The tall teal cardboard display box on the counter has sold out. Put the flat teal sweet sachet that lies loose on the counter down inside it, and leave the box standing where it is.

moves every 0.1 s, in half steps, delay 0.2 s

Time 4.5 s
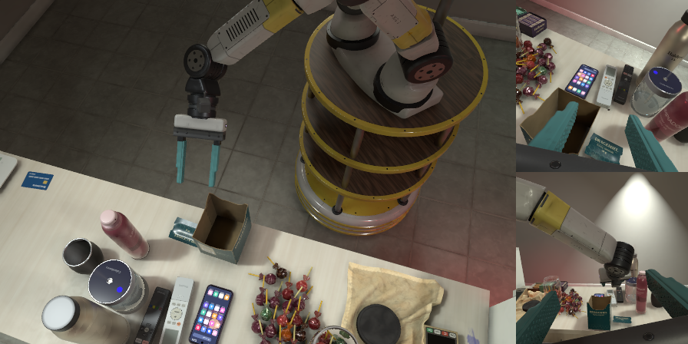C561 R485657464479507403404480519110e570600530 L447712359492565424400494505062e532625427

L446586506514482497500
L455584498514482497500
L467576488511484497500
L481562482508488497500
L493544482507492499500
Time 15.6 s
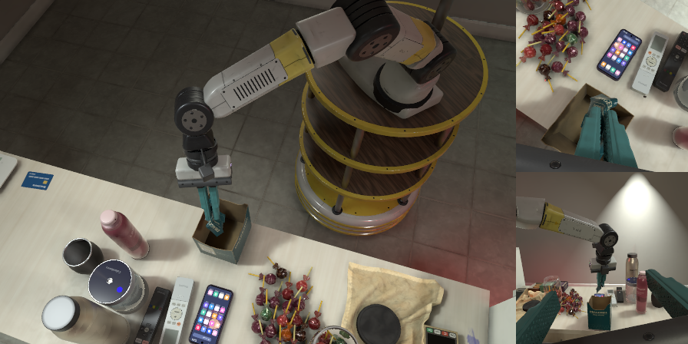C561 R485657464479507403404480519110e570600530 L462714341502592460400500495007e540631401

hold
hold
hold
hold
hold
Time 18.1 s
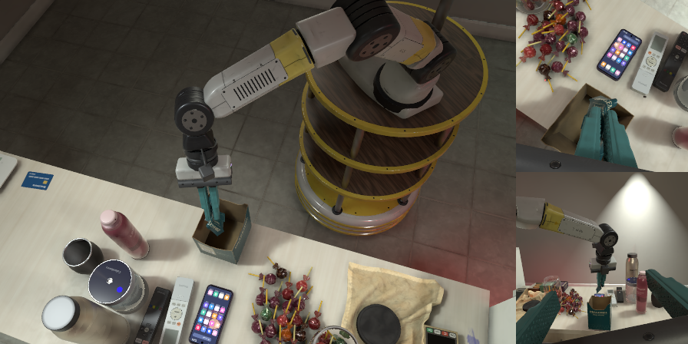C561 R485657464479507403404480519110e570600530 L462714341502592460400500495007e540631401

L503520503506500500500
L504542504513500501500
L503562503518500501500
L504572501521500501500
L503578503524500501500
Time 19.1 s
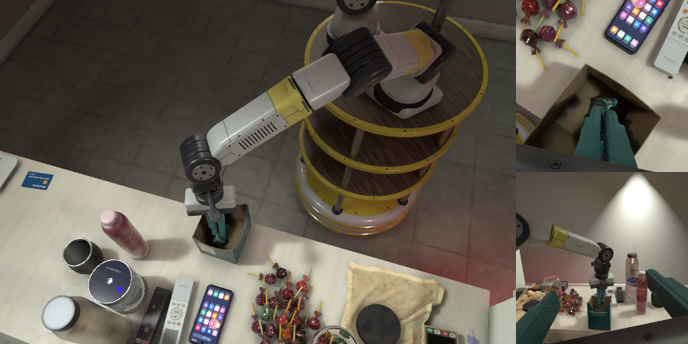C561 R485657464479507403404480519110e570600530 L462742342501599485400500494007e538649384

L500540503504502501500
L501528501504500501500
L503514500
hold
hold
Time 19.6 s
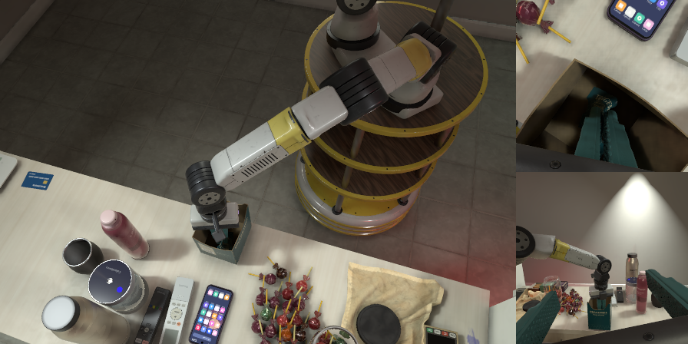C561 R485657464479507403404480519110e570600530 L462755341501600492400500495007e537656380

hold
hold
hold
L500498503
hold
L500498503
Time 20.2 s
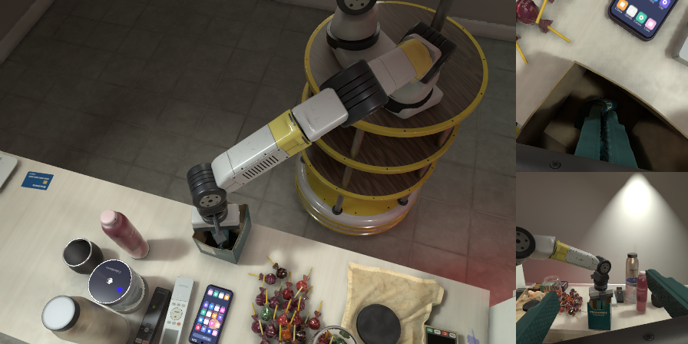C561 R485657464479507403404480519110e570600530 L462755341501600492400500495007e537655380

hold
hold
hold
hold
hold
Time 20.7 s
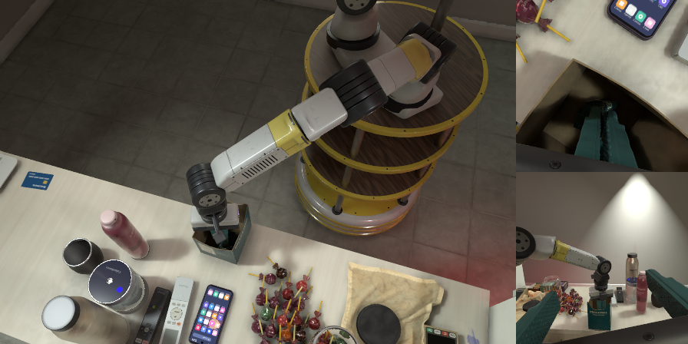C561 R485657464479507403404480519110e570600530 L462755342501600492400500495007e537656380

hold
L501500501500500500521
hold
L501498501
hold
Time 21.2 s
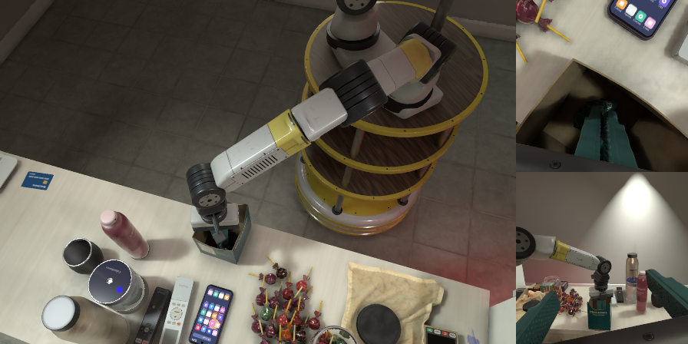C561 R485657464479507403404480519110e570600530 L462755342501600492400500495007e537656380

L501496501
L503476503496500501500
L503448503492500500500
L501416504486498500500
L500398506482498499500
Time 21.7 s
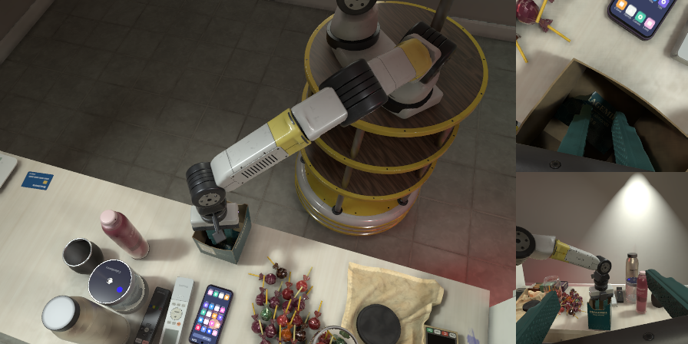C561 R485657464479507403404480519110e570600530 L462752342500599490400500495028e538652382

L500390508473500499500
L502392513466500498500
L500398528465500496500
L499406547465500496500
L498422551469500498500
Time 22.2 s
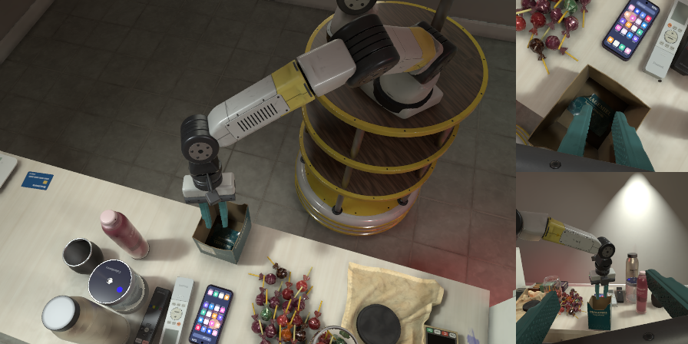C561 R485657464479507402404480519110e570600530 L462724344502594466400500494028e541633397

L499442547476500499500
L500468528486500500500
L502488510
hold
hold
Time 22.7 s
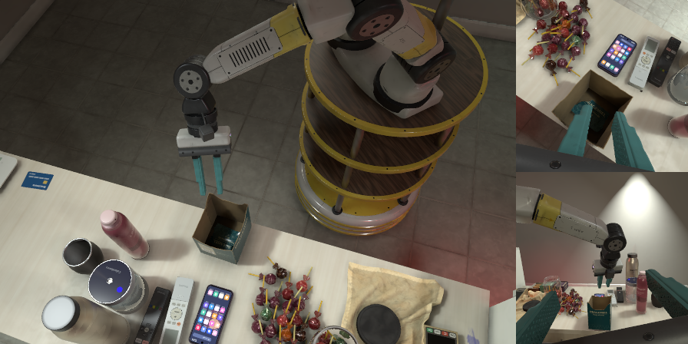C561 R485657464479507402404480519110e570600530 L461709355502585447400499494028e542625408

hold
hold
hold
hold
hold
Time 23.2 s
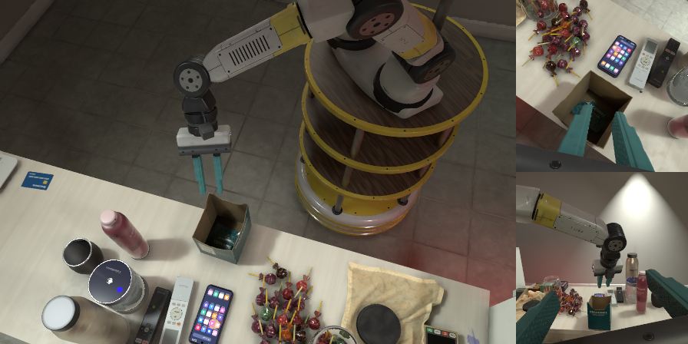C561 R485657464479507403404480519110e570600530 L461709355503585447400499494028e542625408

hold
hold
hold
hold
hold
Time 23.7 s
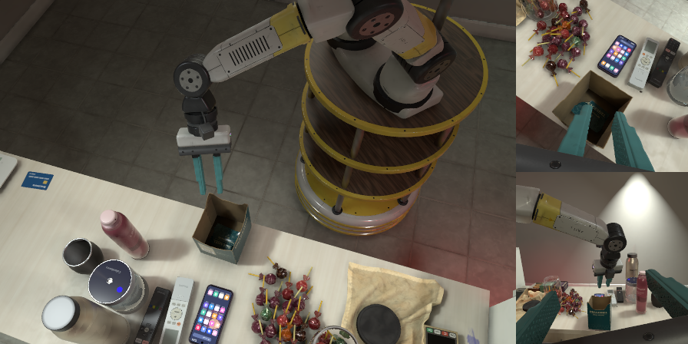C561 R485657464479507403404480519110e570600530 L461709355503585447400499494028e542625408

done
